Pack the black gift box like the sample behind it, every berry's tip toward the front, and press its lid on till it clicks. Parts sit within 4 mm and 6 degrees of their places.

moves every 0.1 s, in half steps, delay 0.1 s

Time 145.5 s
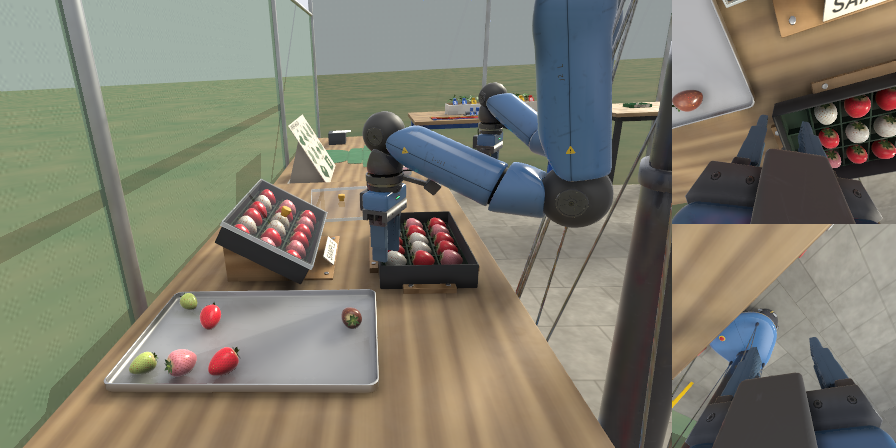C520 R610589573500600500554500584071e637555502 L520593447501600501553499585045e588554410

L384500447498546500500
L383500449498546500500
L381500452498544502500
L380500454498544502500
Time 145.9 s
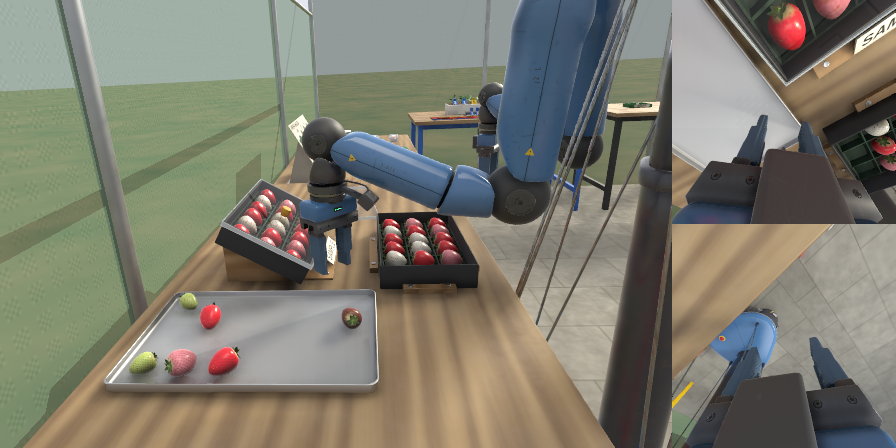C520 R610589573500600500554500584071e637555502 L495593435501600501579499562045e569555418

L380500456498544502500
L380500456500546502500
L381500458500546502500
L388508463498542502500
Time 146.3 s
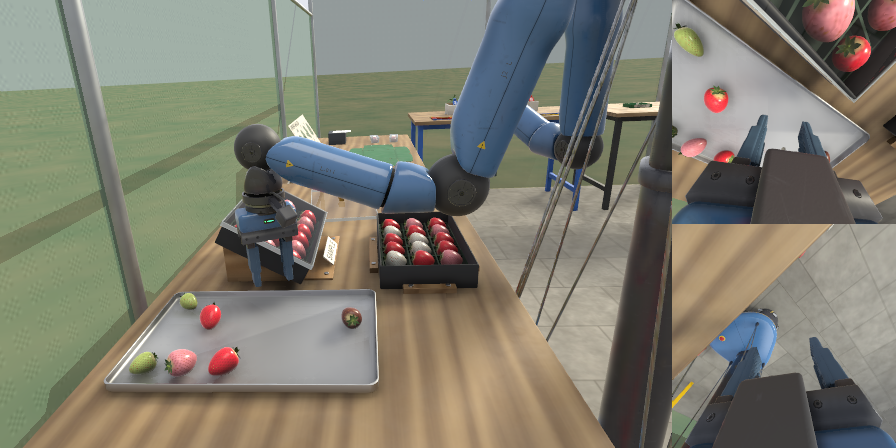C520 R610589573500600500554500584071e637555502 L468593425501600501595499532045e546550419

L401518466498536500500
L428520477498526500500
L456518487500516502500
L480510494500508502500
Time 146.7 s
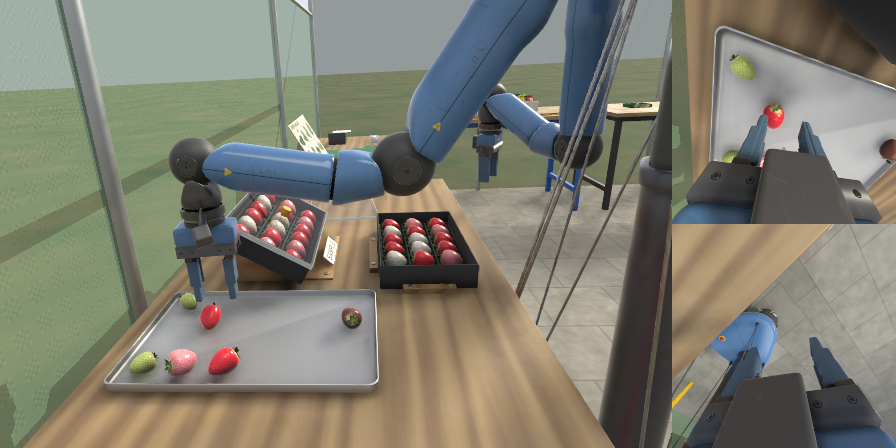C520 R610589573500600500554500584071e637555502 L447596418501600500600499505045e526540417

hold
hold
hold
hold
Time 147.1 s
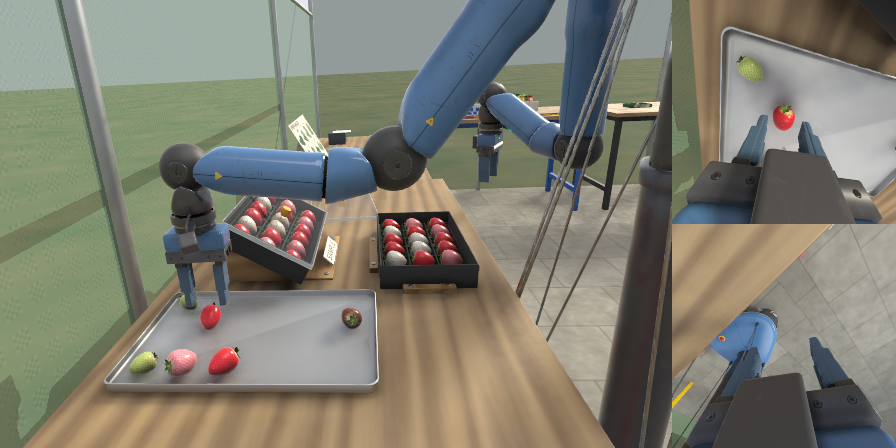C520 R610589573500600500554500584071e637555502 L445597417500600500600500502045e524539416

hold
hold
hold
L500514500
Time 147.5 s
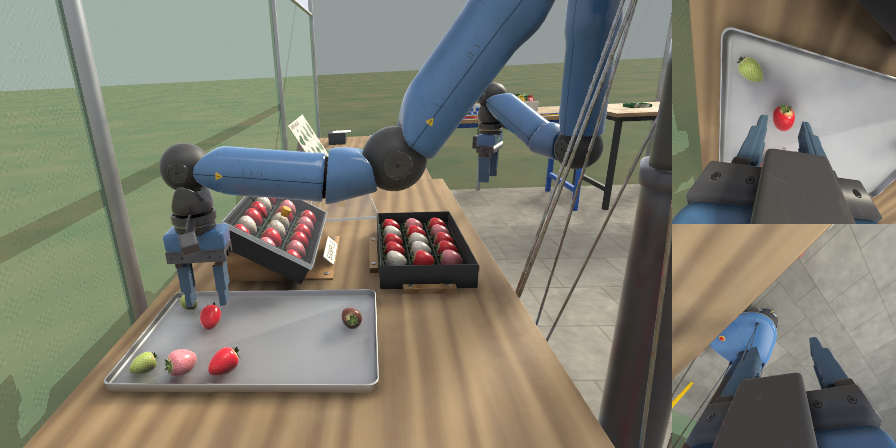C520 R610589573500600500554500584071e637555502 L444597417500600500600500502045e524539416

L500526500
L500530500500498500500
L498528500
L500520500
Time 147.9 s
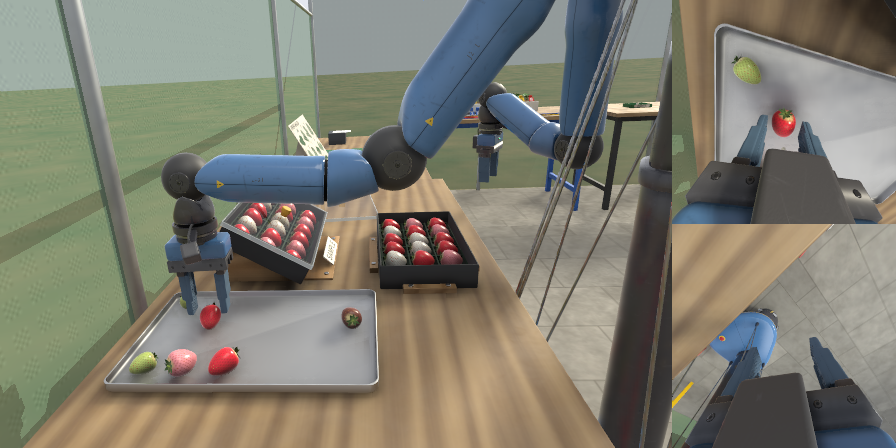C520 R610589573500600500554500584071e637555502 L444602417500600500600500503045e524539416

L500510500500500502485
hold
hold
hold
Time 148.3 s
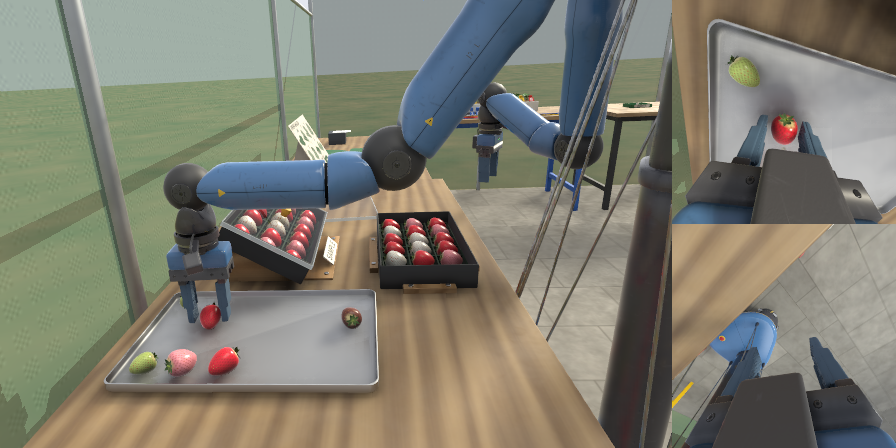C520 R610589573500600500554500584071e637555502 L444605417500600500600500503045e524539416

hold
hold
L500498500
L502488500
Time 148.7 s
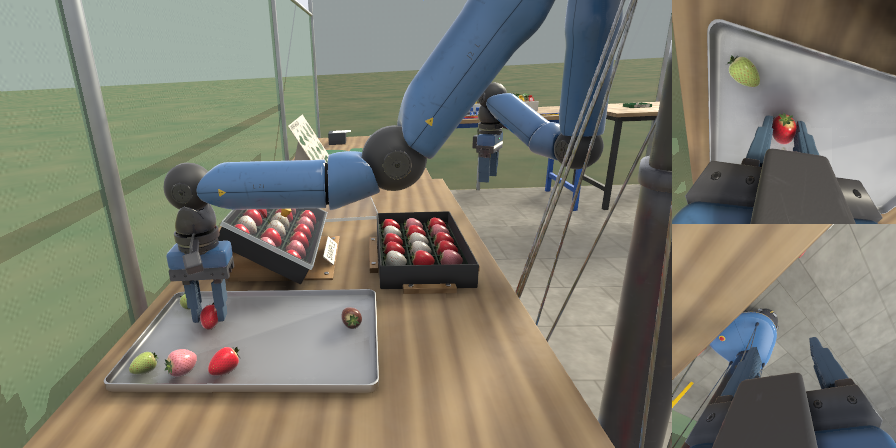C520 R610589573500600500554500584071e637555502 L444605417500600500600500503032e524539416

L502472500
L505452503500498500500
L513436505500494498500
L535442513500484500500
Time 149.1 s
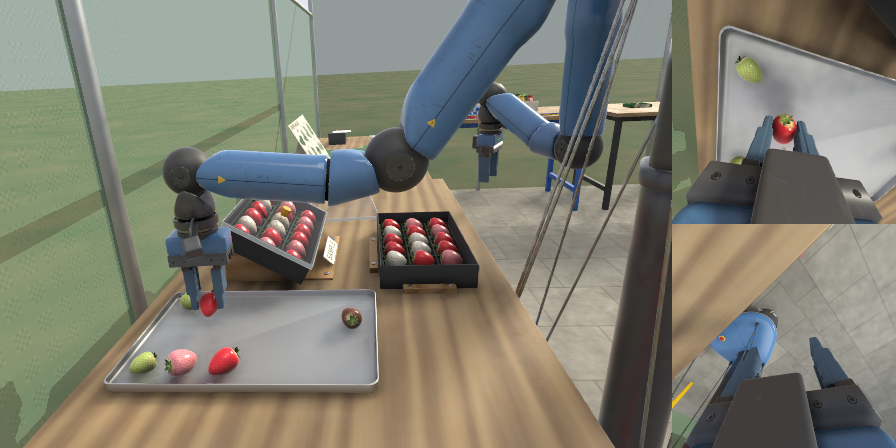C520 R610589573501600500554500584071e637555502 L445597417500600500600500504032e525539417

L560460522500470500500
L588480530500456498500
L606494537500448498500
L615500539500444500500
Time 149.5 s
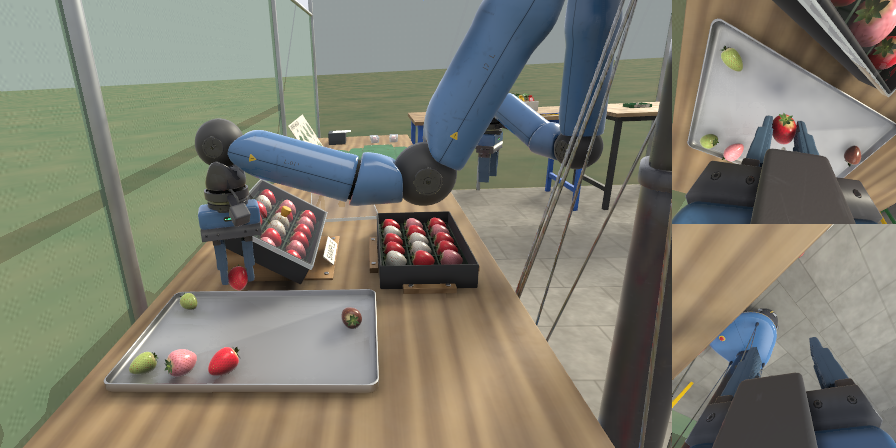C520 R610589573501600500554500584071e637555502 L460589423500600500595500530032e536546418

L617502541500442500500
L617502543502442498500
L615502543502442498500
L612504548500442498500
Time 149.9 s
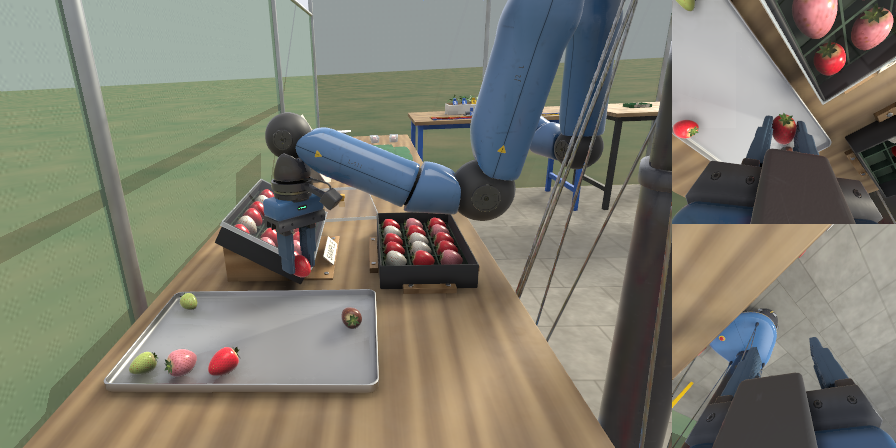C520 R610589573501600500554500584071e637555502 L486589432500600500574500568032e559553419

L611506552500442500500
L612504554502442500500
L607502553502444498500
L601504550502446498500
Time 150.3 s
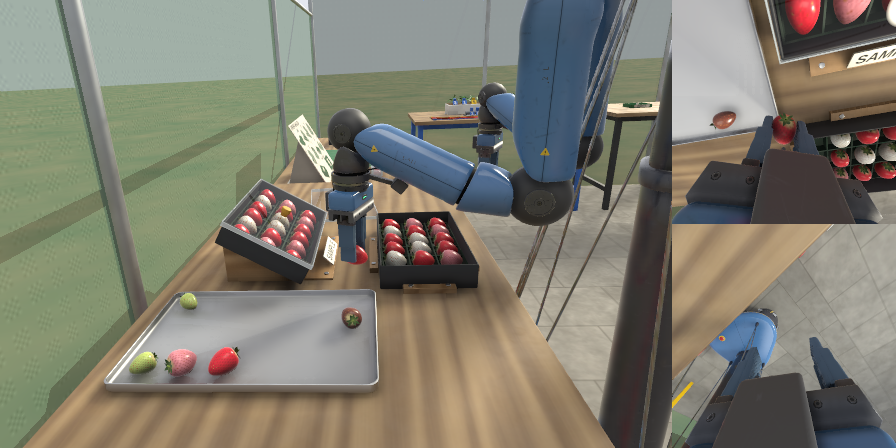C520 R610589573501600500554500584071e637555502 L510590443499600500538501592032e579555415

L590510546502452500500
L562514534502466500500
L537516519500480498500
L519510510500490498500
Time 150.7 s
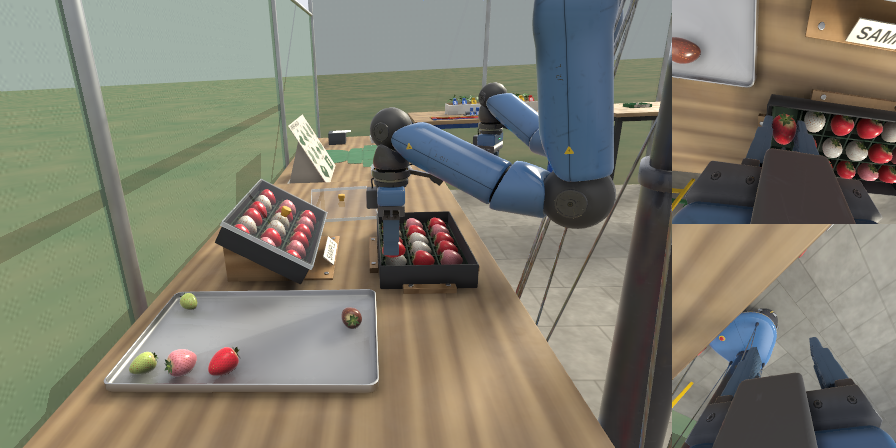C520 R610589573500600500554500584071e637555502 L527592452499600500508500600032e589554407

hold
hold
L500500500502500500500
hold
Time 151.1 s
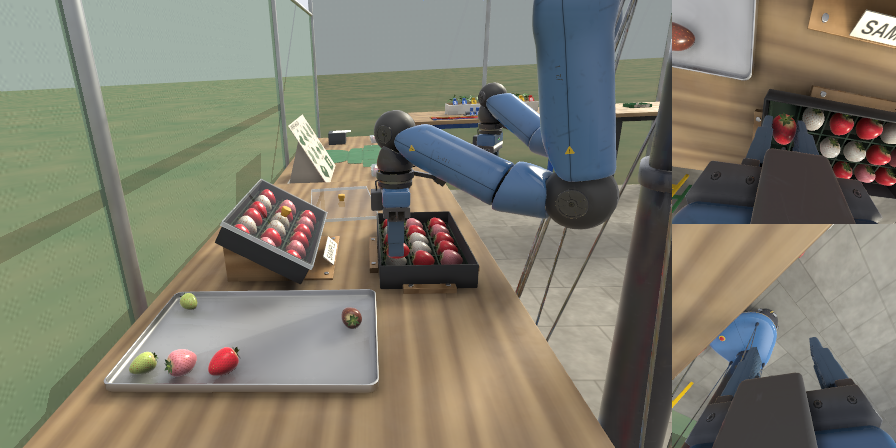C520 R610589573500600500554500584071e637555502 L529593453500600500505500600032e590553406

hold
hold
L498516500
L498534500
L500540500
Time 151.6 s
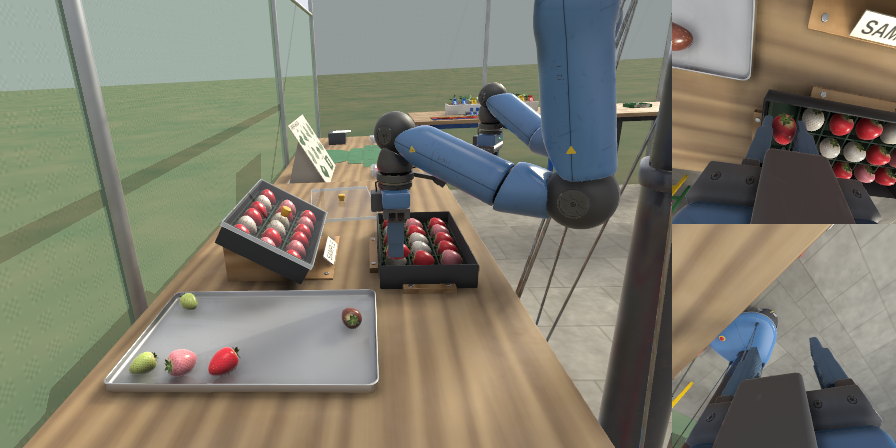C520 R610589573500600500554500584071e637555502 L528594453500600500505500600032e590553406

L500536498
L500528498
L500518500
L500510500
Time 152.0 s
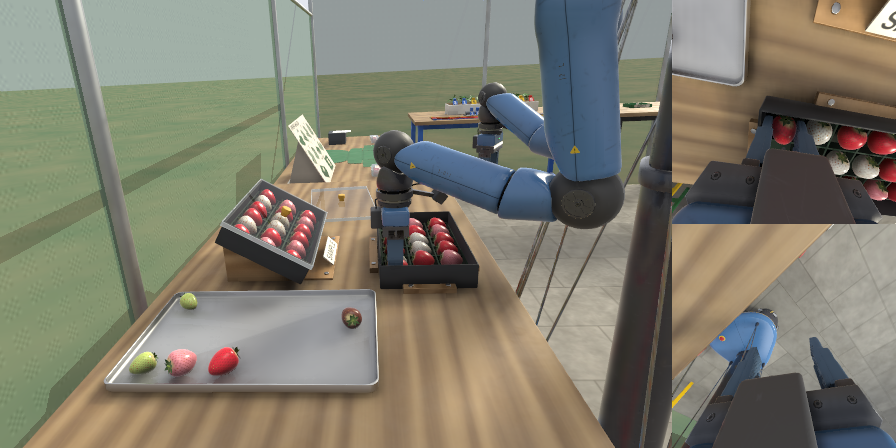C520 R610589573500600500554500584071e637555502 L528602452500600500505500600032e592553405

L500504500500500500504
hold
hold
hold
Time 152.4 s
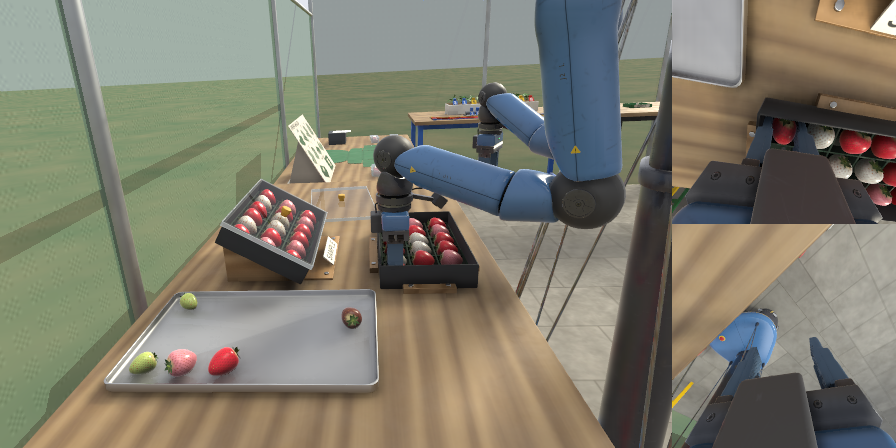C520 R610589573500600500554500584071e637555502 L528604452500600500505500600032e592553405

hold
hold
L500496500
L500484500
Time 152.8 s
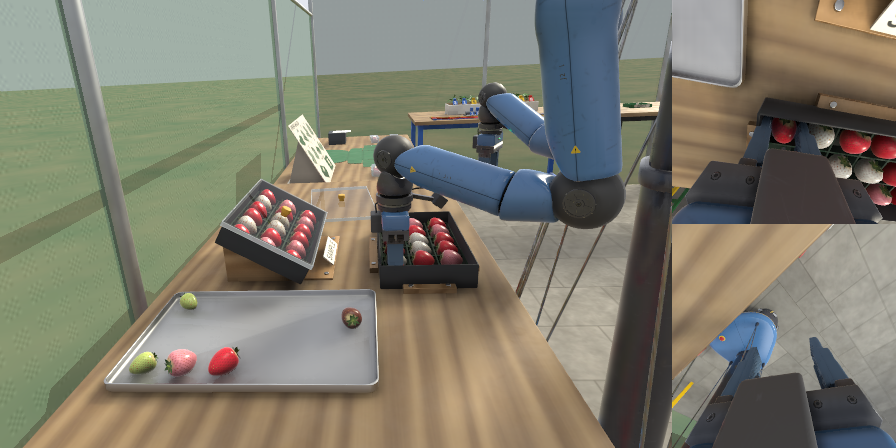C520 R610589573500600500554500584071e637555502 L528604452500600500505500600036e592553405

L500470500
L500452500
L497440497
L480454484500494500500
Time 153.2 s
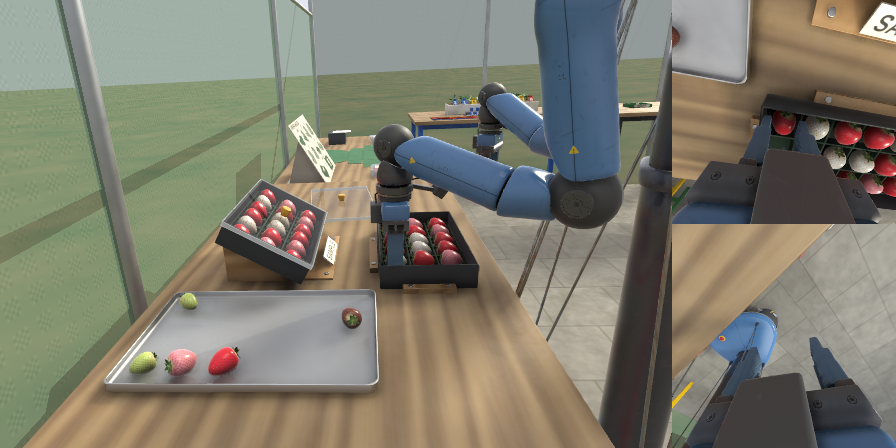C520 R610589573500600500554500584071e637555502 L528597453500600500505500600036e591553405

L458478468500488500506
L434492449498480500500
L414498432498474500500
L402500423500472500500
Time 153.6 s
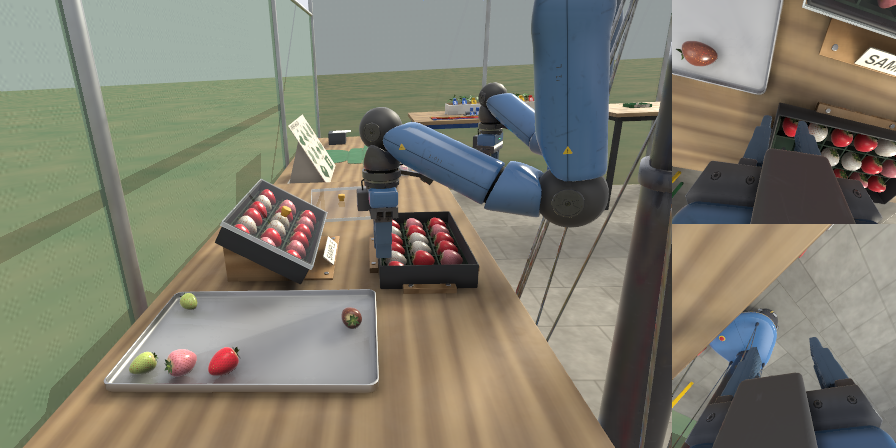C520 R610589573500600500554500584071e637555502 L519590446500600500496500600036e588554410

L397500420500470500500
L395500420498470500500
L395500420498470500500
L397500418498470500500
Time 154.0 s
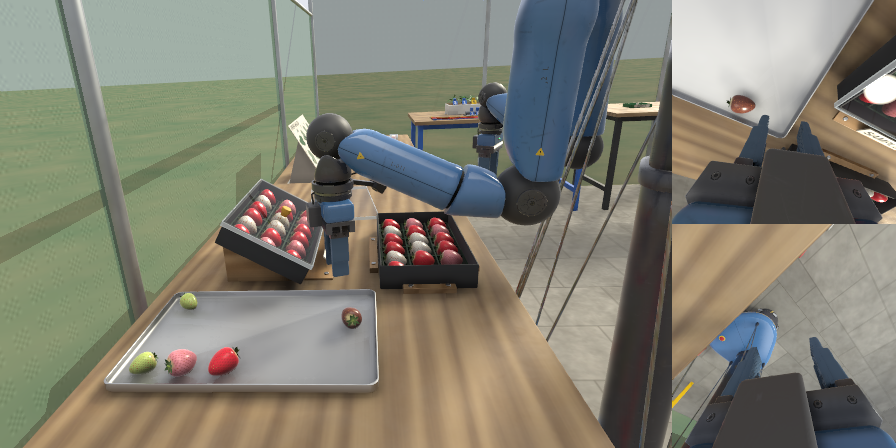C520 R610589573500600500554500584071e637555502 L497590428501600501474500597042e572555417

L397500418498470502500
L397500420498470502500
L397500420498470500500
L395500420498468500500
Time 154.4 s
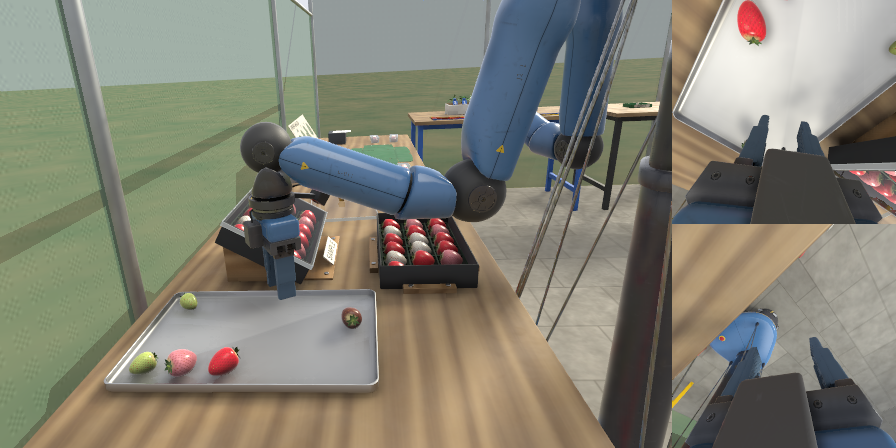C520 R610589573500600500554500584071e637555502 L474591410501600501453500588042e551552415

L397502422498470502500
L403514427498472502500
L412528433498474502500
L436530450500480502500
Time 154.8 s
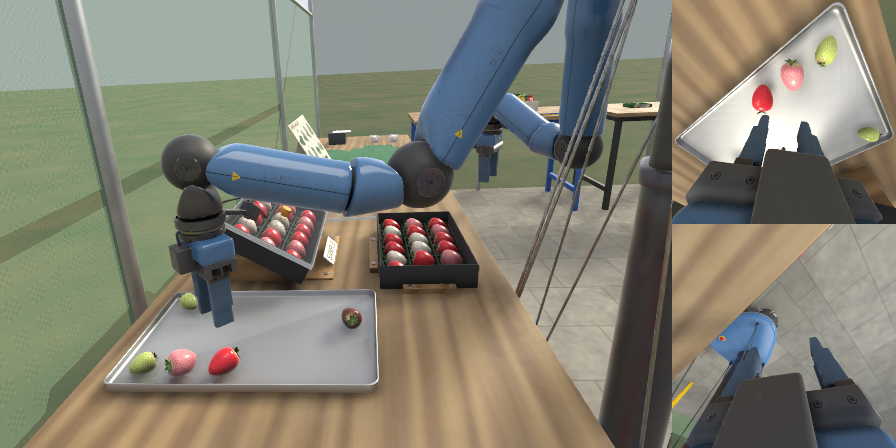C520 R610589573500600500554500584071e637555502 L452592393501600500434500575042e530542407

L461524471500488500500
L481514490
hold
L500498500498500502500
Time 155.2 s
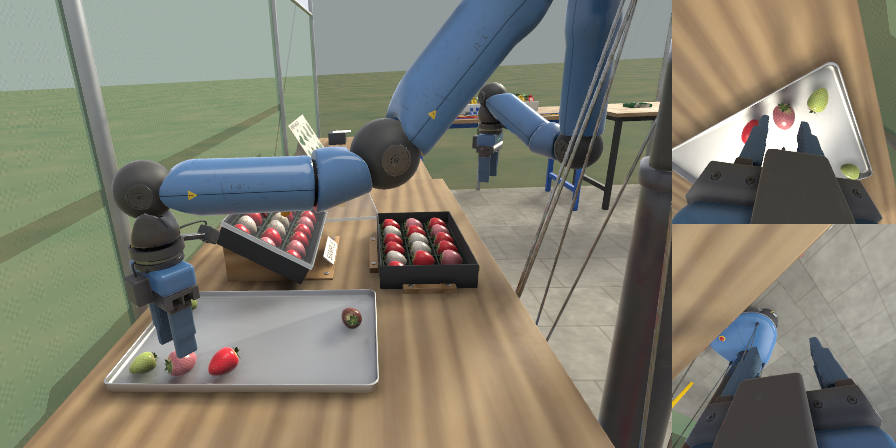C520 R610589573500600500554500584071e637555502 L442597385501600500427501568042e519534403

hold
L500500500
hold
hold
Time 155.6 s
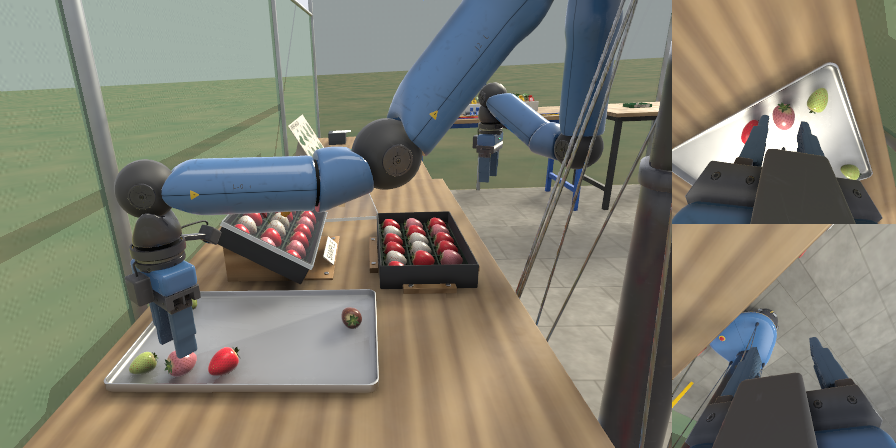C520 R610589573500600500554500584071e637555502 L442597385500600500427500568042e520534403

hold
L500512500500486500500
L502526498500474500500
L502530498500482500500
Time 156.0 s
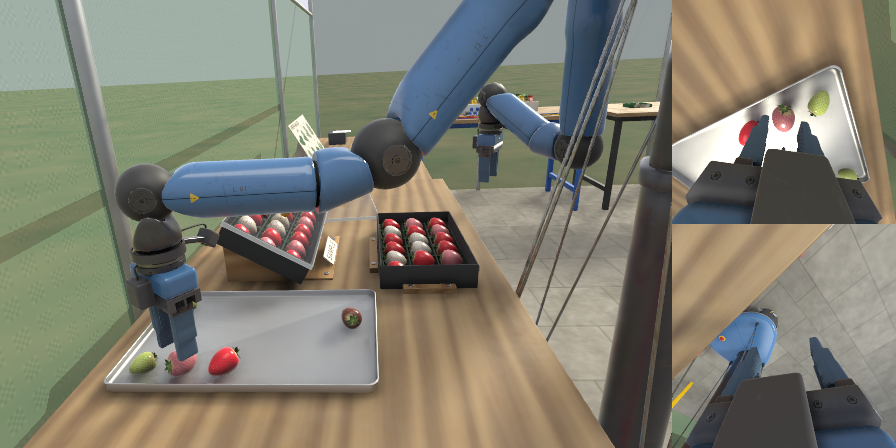C520 R610589573500600500554500584071e637555502 L442599385500600500422500562042e520534403

L500528498
L500520500
L500510500500500500489
L500504500
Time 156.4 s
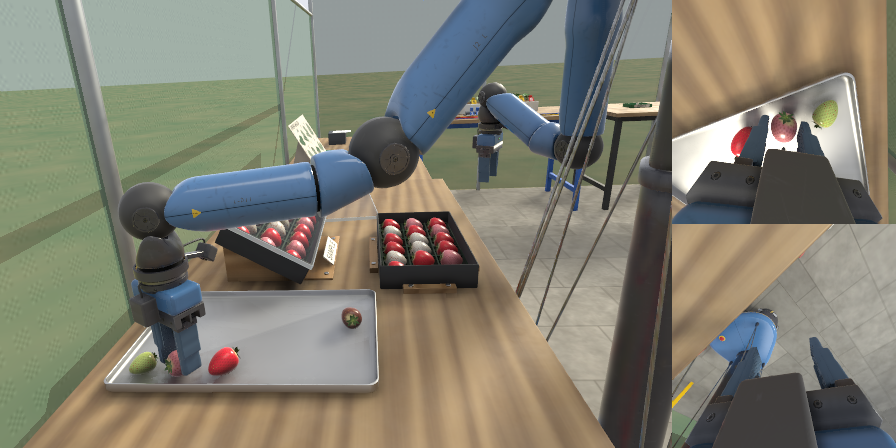C520 R610589573500600500554500584071e637555502 L442605385500600500419500558042e519534403

hold
hold
hold
hold
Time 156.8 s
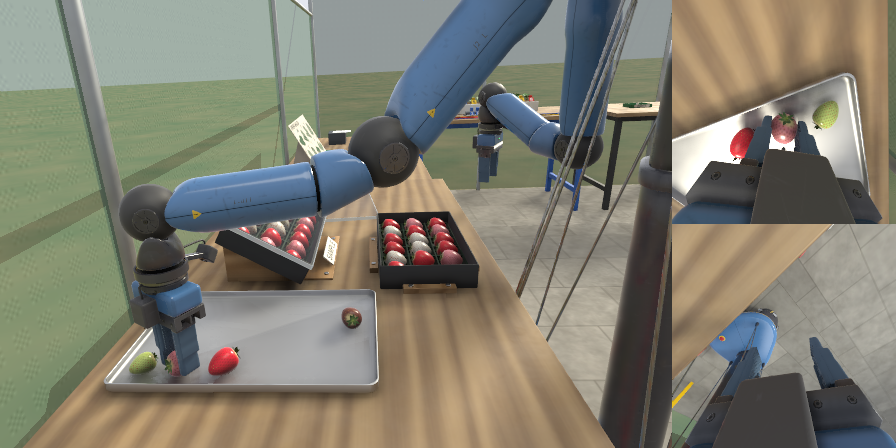C520 R610589573500600500554500584071e637555502 L442605385500600500419500558033e519534403

L500498500
L502486500
L502472502
L505450503
L512436508500502500500
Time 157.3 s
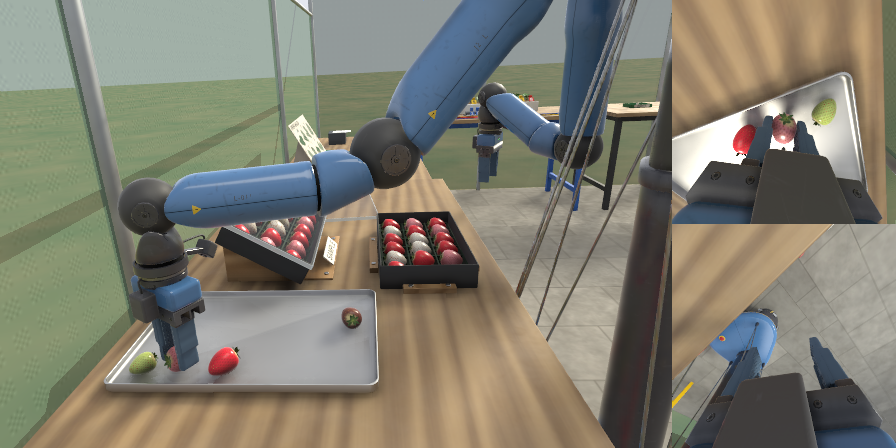C520 R610589573501600500554500584071e637555502 L442602385500600500419500558032e520534403

L533442522500510500500
L557460539500516500500
L579480555500522500500
L595496564502528498500
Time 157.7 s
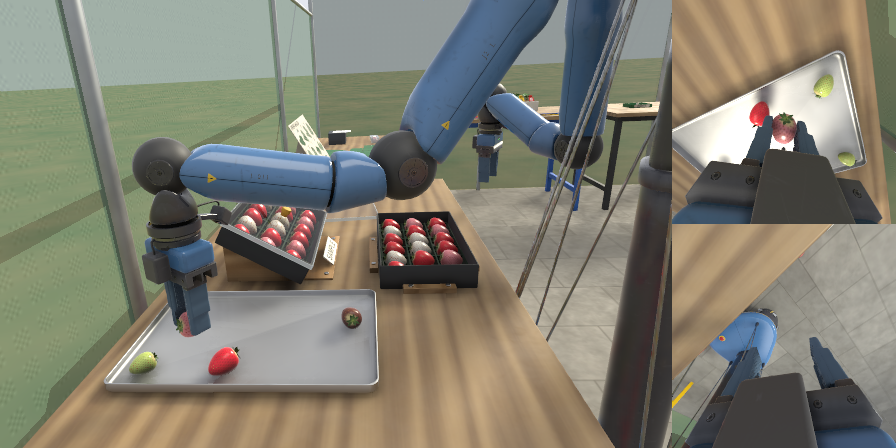C520 R610589573501600500554500584071e637555502 L449590390500600500423500563032e528540406

L602500568502530498500
L605500570500530500500
L605502570500530500500
L605504570500530498500
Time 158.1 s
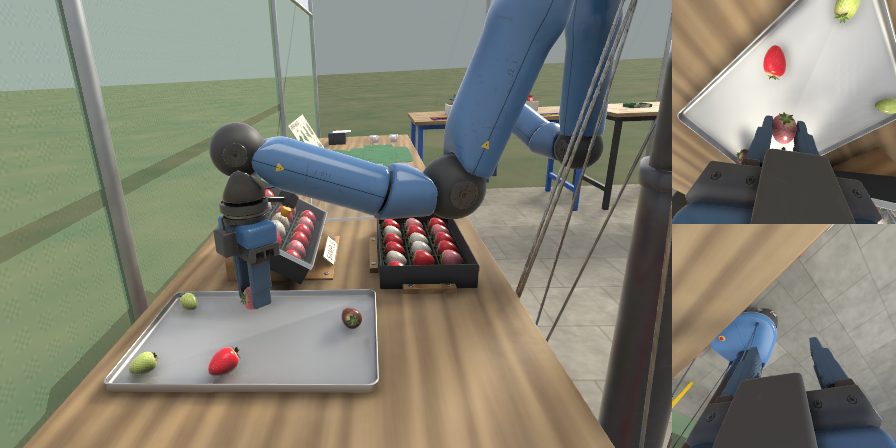C520 R610589573501600500554500584071e637555502 L471589404499600500438500579032e548551413

L603504570502530498500
L605506570502530498500
L604504568500530498500
L604502568500530498500
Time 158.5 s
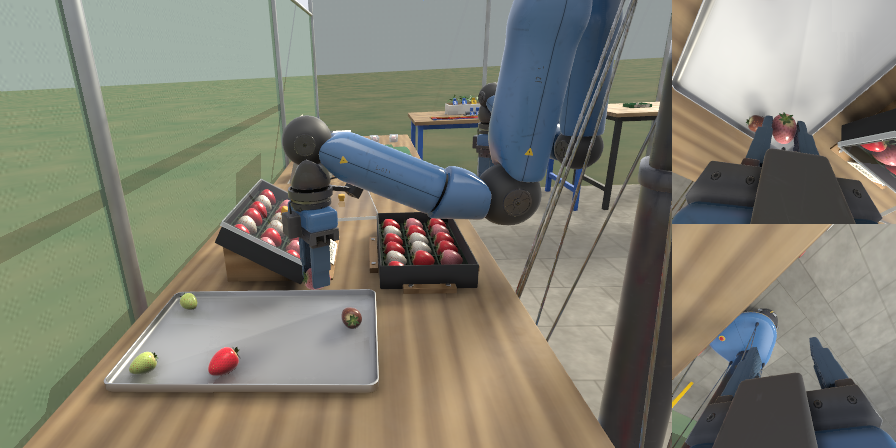C520 R610589573501600500554500584071e637555502 L494590420500600500457500591032e571555417

L605500570502530500500
L603498570502530500500
L603498570502532498500
L602502568502530498500
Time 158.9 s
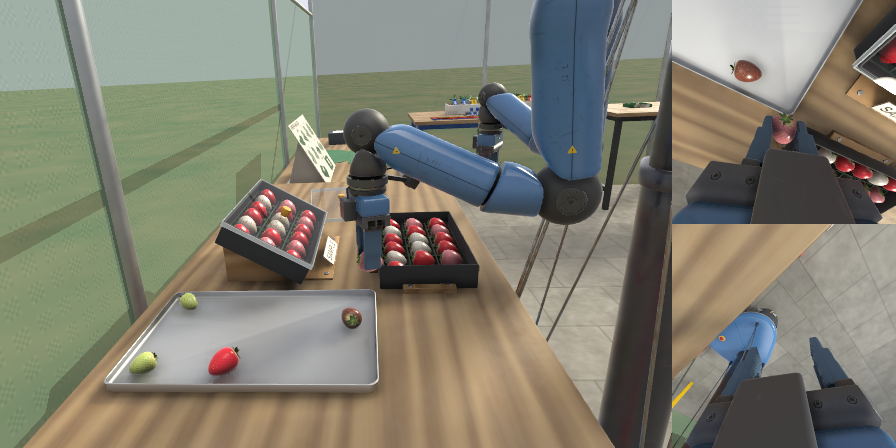C520 R610589573501600500554500584071e637555502 L517589435499600499479500598032e590554412

L595508564502528500500
L585512555502524500500
L562516540502518498500
L538516525502512498500
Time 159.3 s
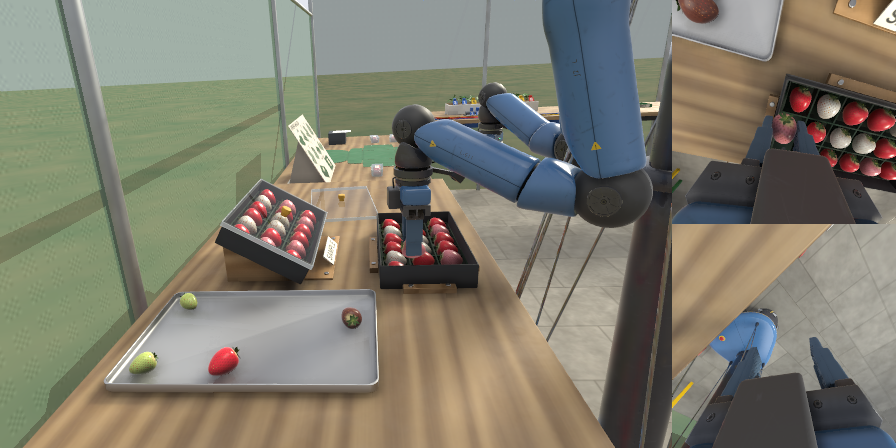C520 R610589573500600500554500584071e637555502 L538591448499600500500500600032e597551398

L517510513
L507504505
hold
hold
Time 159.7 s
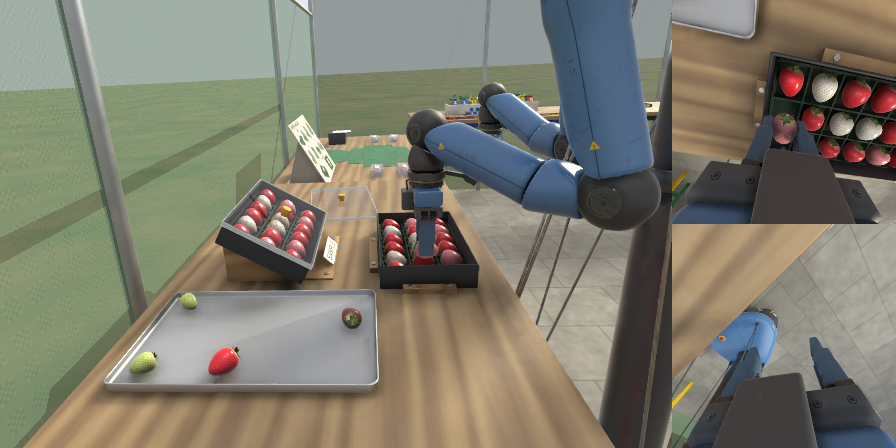C520 R610589573500600500554500584071e637555502 L543593452500600500505500600032e597550395

hold
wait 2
L500516500
L500532500500502500500
L500538500
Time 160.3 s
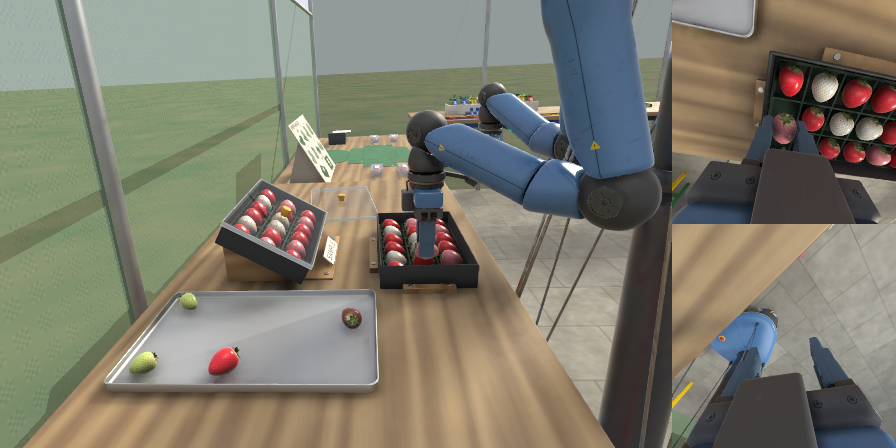C520 R610589573500600500554500584071e637555502 L543594452500600500505500600032e597550394

L500538500
L500528500
L500518500
hold
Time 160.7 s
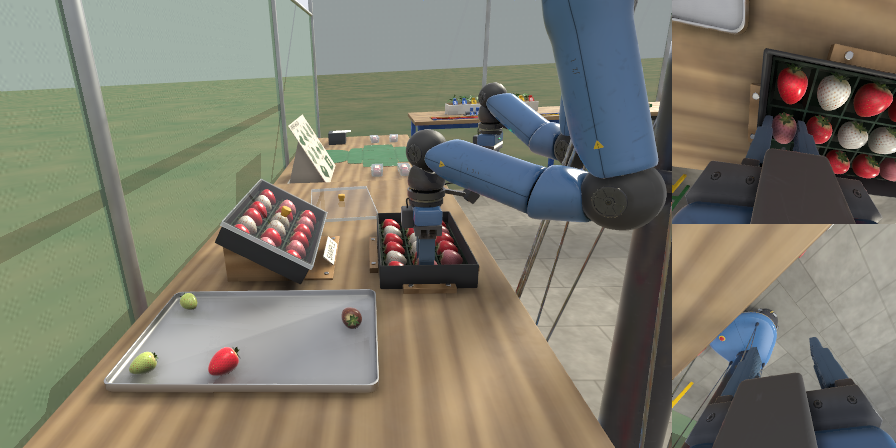C520 R610589573500600500554500584071e637555502 L543602452500600500506500600032e597550394

L500502500500500500504
hold
hold
hold
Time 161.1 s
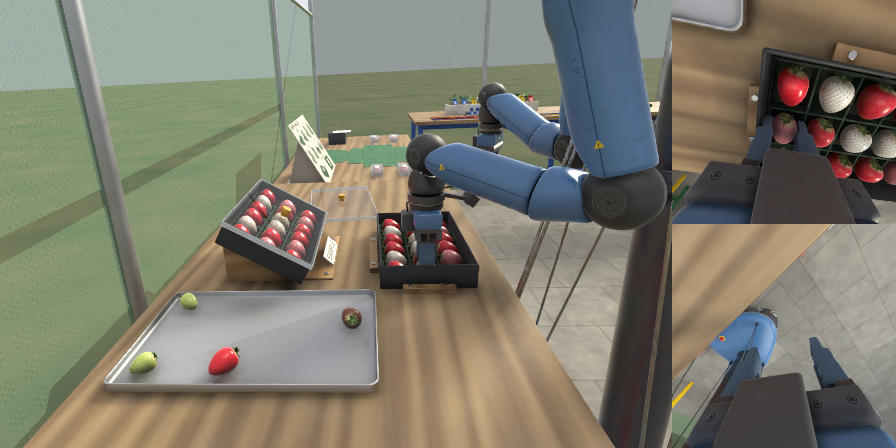C520 R610589573500600500554500584071e637555502 L543604452500600500506500600032e598550394

L500498500
L500486500
L500470500
L500452500
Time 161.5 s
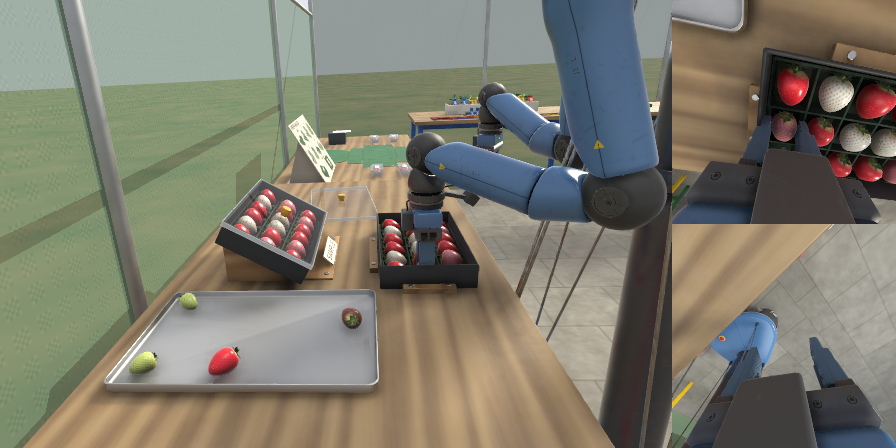C520 R610589573500600500554500584071e637555502 L543602452500600500506500600036e598550394

L495442497500502500500
L481454486500516500500
L463476471500530500509
L443492455498546500500
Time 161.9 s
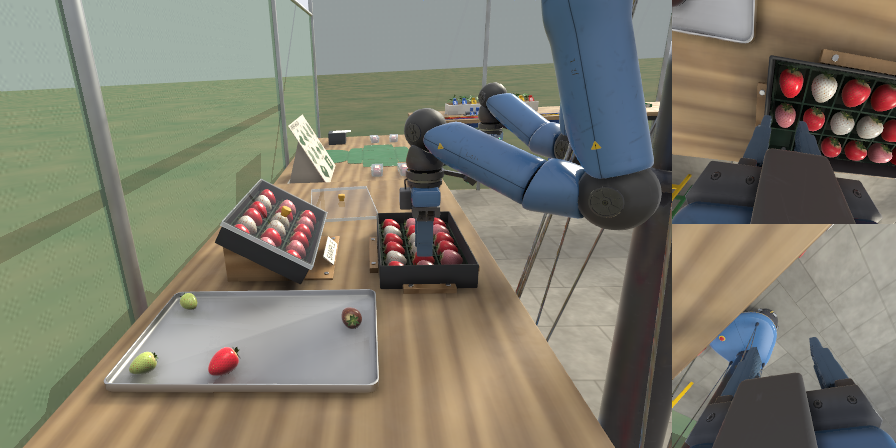C520 R610589573500600500554500584071e637555502 L541592450500600500511500599036e597550396

L429498444498558500500
L421500437500564500500
L416500434500568500500
L414500432498568502500
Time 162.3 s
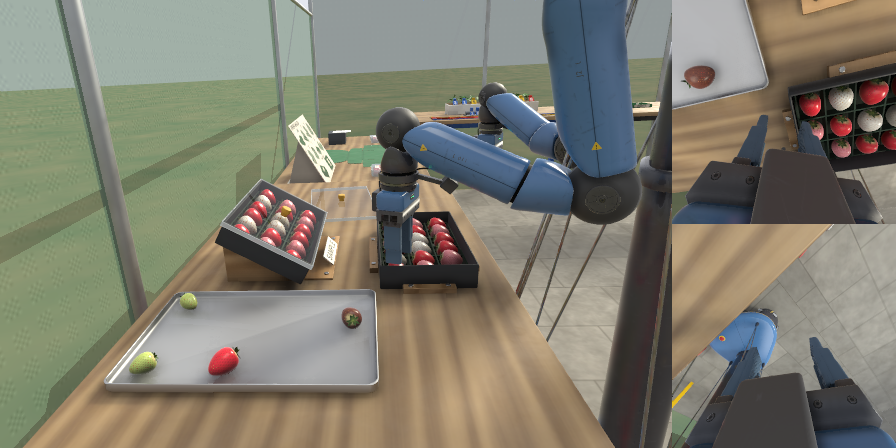C520 R610589573500600500554500584071e637555502 L526590439501600501550499586045e597552407

L410500431498572502500
L407500428498576500500
L402500423498578500500
L399500419498580502500
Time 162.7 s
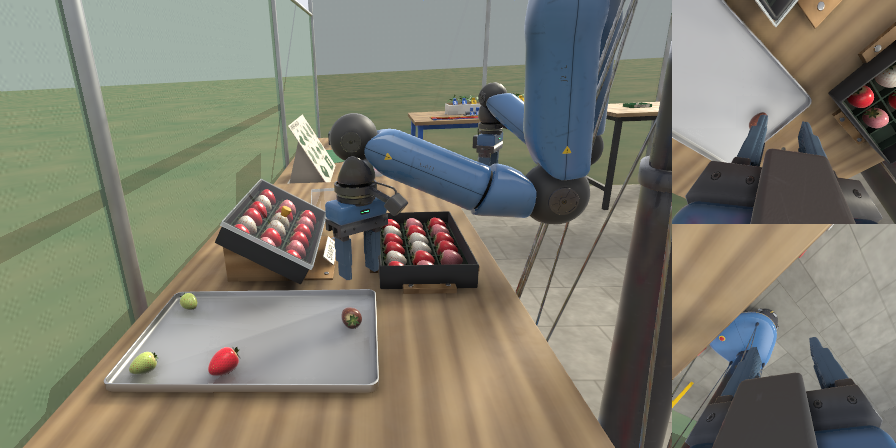C520 R610589573500600500554500584071e637555502 L507590423501600501588499547045e583555416

L399500419498582502500
L397500420498584500500
L397500422498582500500
L397504422498580502500
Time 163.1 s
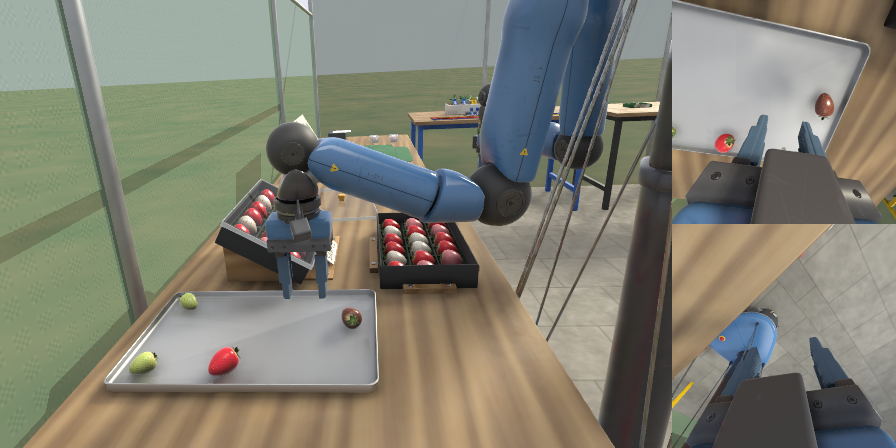C520 R610589573500600500554500584071e637555502 L484590406501600501599499486045e560554414

L405516426498578502500
L414528434498570502500
L437530452498550502500
L461524471498532502500
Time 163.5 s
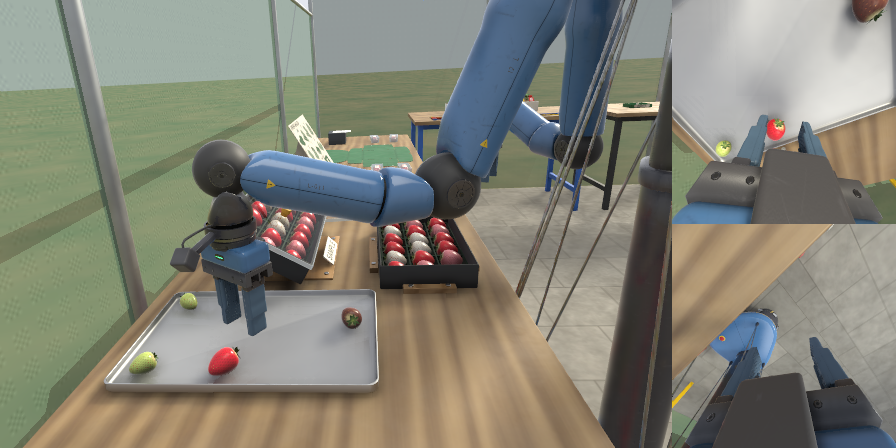C520 R610589573500600500554500584071e637555502 L464594389500600500575500434045e540547408

L481512490
L495502497500504500500
L500500500
hold
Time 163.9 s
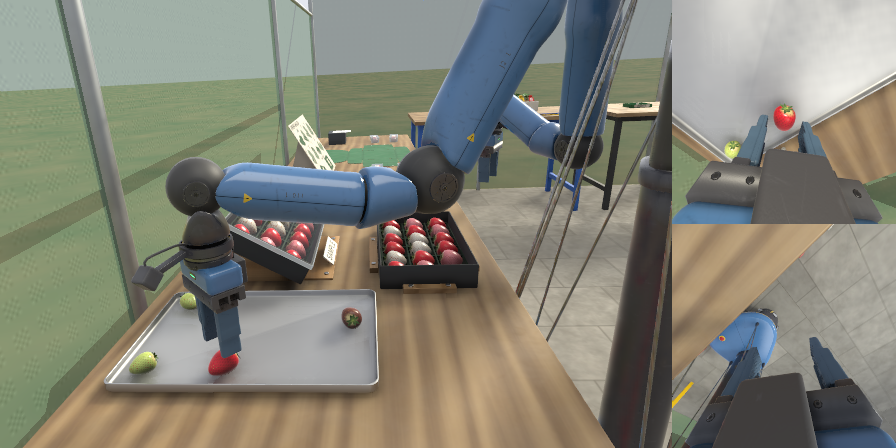C520 R610589573500600500554500584071e637555502 L459597385500600500565500424045e535545405

hold
hold
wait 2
L500512502
L500526502
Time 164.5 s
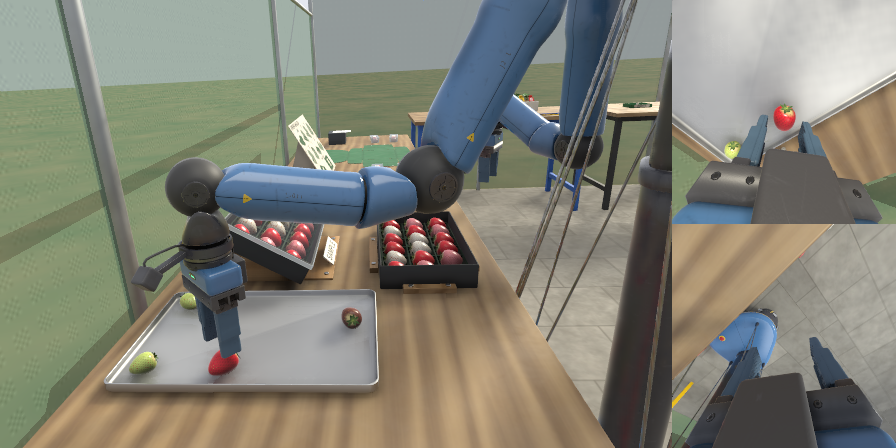C520 R610589573500600500554500584071e637555502 L458597385500600500565500424045e535545405

L500532500
L500528500
L500518500
L500510500500502500486
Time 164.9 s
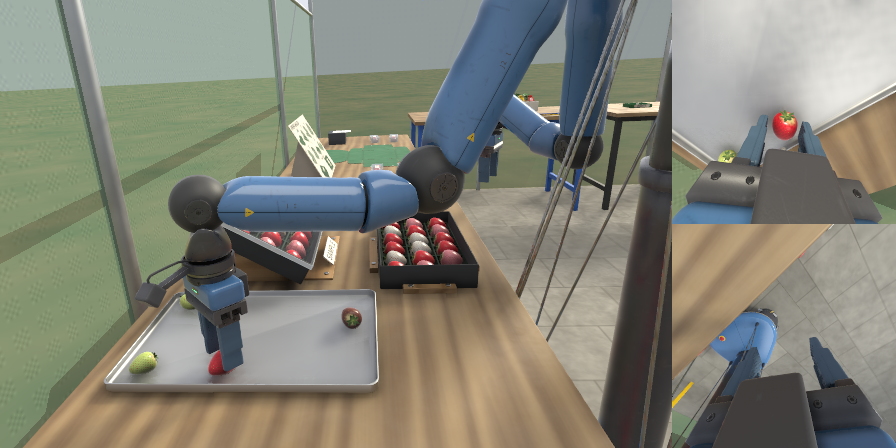C520 R610589573500600500554500584071e637555502 L458604385500600500565500424045e536545406

L502504500
hold
hold
hold
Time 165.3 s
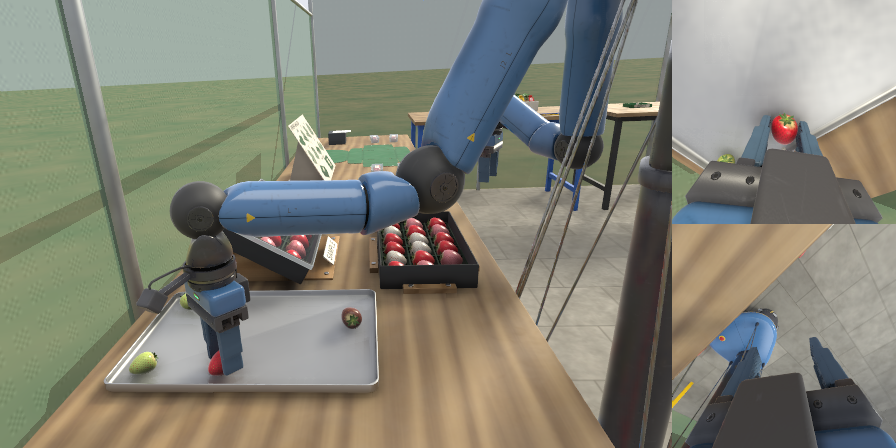C520 R610589573500600500554500584071e637555502 L459605385500600500564500423034e536545406

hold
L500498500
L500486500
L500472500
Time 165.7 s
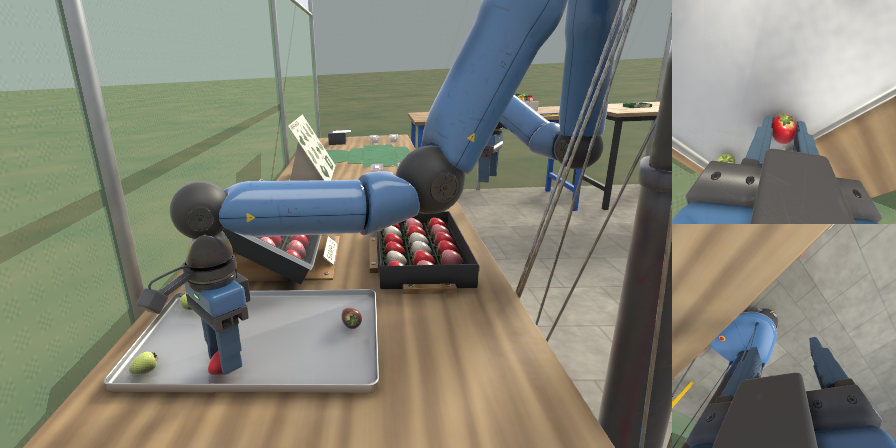C520 R610589573500600500554500584071e637555502 L459605385500600500564500423032e536545406

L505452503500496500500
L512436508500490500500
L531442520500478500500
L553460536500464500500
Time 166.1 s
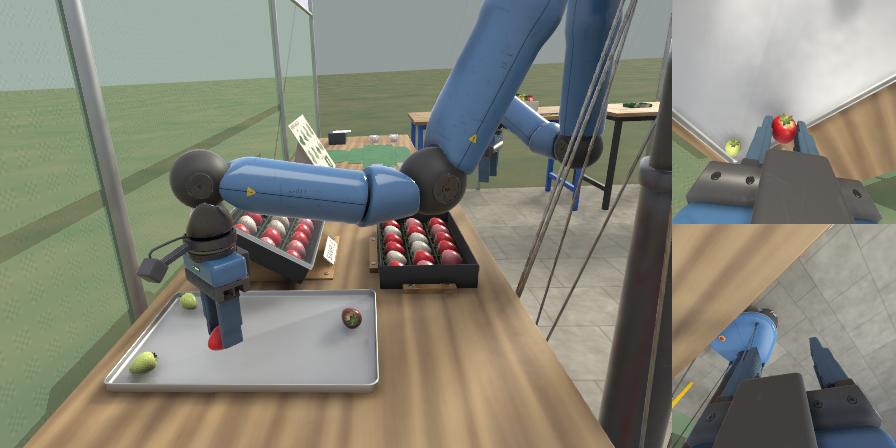C520 R610589573501600500554500584071e637555502 L460593387500600500569500427033e537545406

L577480553500448500500
L593494564500436500500
L602500566500430500500
L602502568500430498500
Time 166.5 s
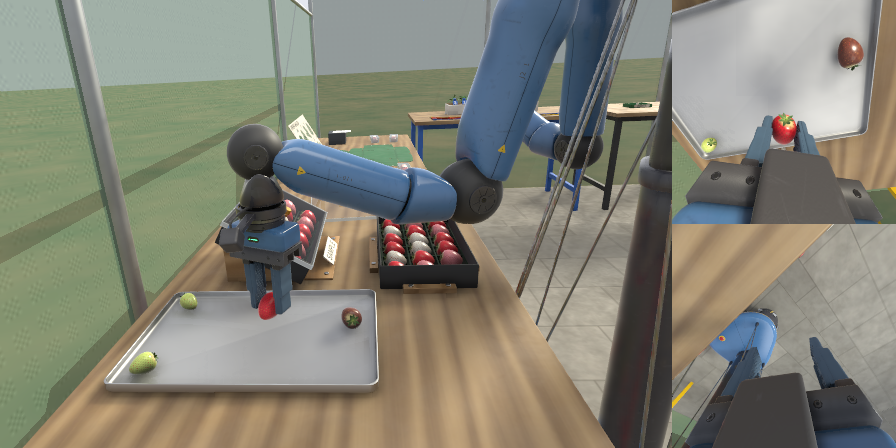C520 R610589573501600500554500584071e637555502 L478589399499600500592501462032e552552412

L602506568502430498500
L602508568502428500500
L602504568502428500500
L602498568502428498500
